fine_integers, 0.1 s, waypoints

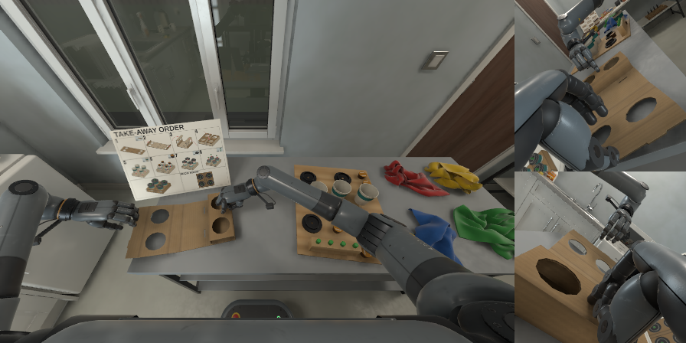R 458 129 53, -11 48 -87, -19 85 49, 0, tips 23 44 81, 24 50 125, 6 44 75, -13 40 67. L 378 449 94, 6 -30 -95, -21 93 -31, 40, tips 17 -19 123, 26 -75 124, 6 -75 124, -15 -75 121. Base. Head 0 49. Camera 125 -2 654, 66 0 -75, 0 -100 0
45772,12875,5255,3313,-29667,-7757,0,2337,4366,8080,2370,4974,12457,560,4413,7539,-1308,3999,6701,37850,44942,9387,-3335,30607,-4858,3973,1704,-1855,12326,2608,-7480,12439,560,-7477,12435,-1512,-7528,12109,0,0,0,8,8493

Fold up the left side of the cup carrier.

45697,12909,3921,3288,-29793,-7414,0,2425,4329,8048,2361,5266,12522,560,4356,7592,-1306,3999,6690,38016,45044,9271,-3448,30598,-4903,4004,1635,-1824,12303,2583,-7504,12417,560,-7492,12414,-1538,-7513,12108,-1,2,8,-122,8498
